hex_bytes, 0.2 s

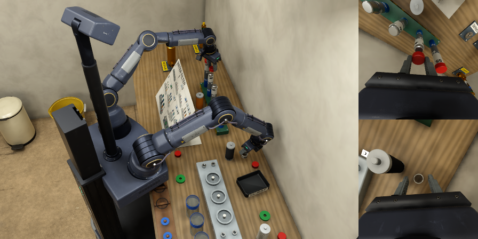R 312 1357 1060, -24 93 29, 76 0 65, 52. L 164 1178 1501, 16 98 13, -65 0 76, 33. Base. Camera 1416, -1 73 68, 100 2 0

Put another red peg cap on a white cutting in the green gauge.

80080080080080080086C85280786F801804820C94800800800
